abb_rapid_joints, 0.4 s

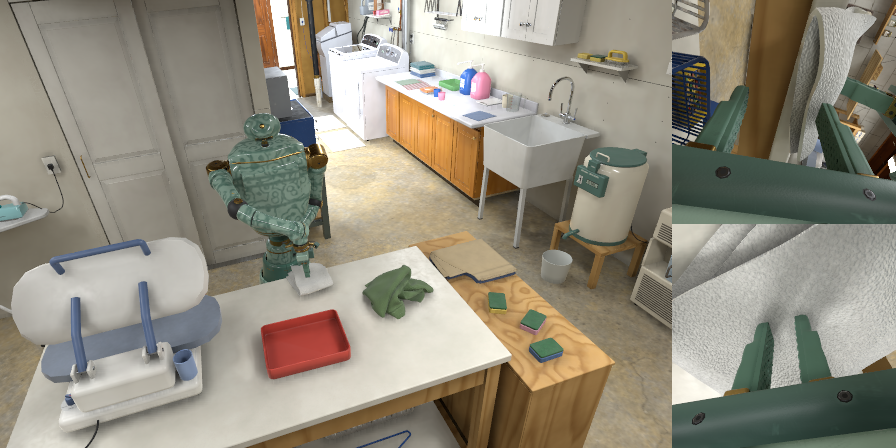R joints 86 -7 -99 51 -121 85 -43, 553 63 31, 10 6 -99, -98 20 -8, 20. L joints -14 -2 -31 108 -63 -34 163, 426 68 -20, 97 -3 -25, 25 1 97, 59. Torso joints 341. Base. Camera 2062 -99 1162, -84 17 -51, 25 97 -8
T_ROB_R: MoveAbsJ [86.5,-7.1,-99.2,50.6,-120.9,85.3,-43.4], vmax, fine, tool0;
T_ROB_R: g_MoveTo 20.3;
T_ROB_L: MoveAbsJ [-14.3,-1.7,-30.5,107.6,-62.8,-34.5,163.2], vmax, fine, tool0;
T_ROB_L: g_MoveTo 59.5;
Set_torso [340.9];
Set_base [0.0,0.0,0.0];

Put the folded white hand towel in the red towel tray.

T_ROB_R: MoveAbsJ [86.2,-7.2,-99.2,50.3,-120.9,85.0,-43.5], vmax, fine, tool0;
T_ROB_L: MoveAbsJ [-11.9,-2.2,-28.9,108.4,-55.6,-34.6,156.4], vmax, fine, tool0;
Set_base [-0.1,0.0,0.0];
